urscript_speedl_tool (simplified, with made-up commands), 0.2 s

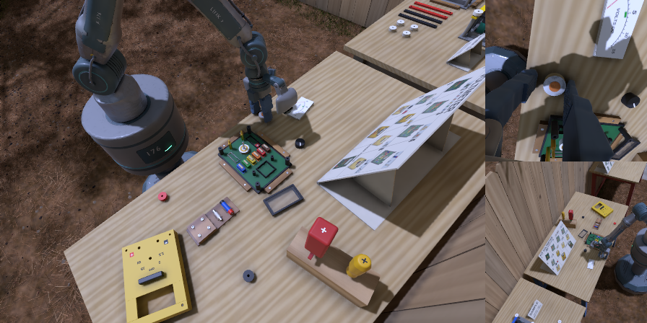R -2 678 614, 10 99 -11, 64 -15 -75, 49. Base. Camera 697, -11 84 54, 99 13 0

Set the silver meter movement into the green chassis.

speedl(in_tool([0.000, 0.000, -0.003, 0.02, 0.00, 0.00]), a=5)
rq_move(183)
set_base([0.000, 0.000, 0.00])
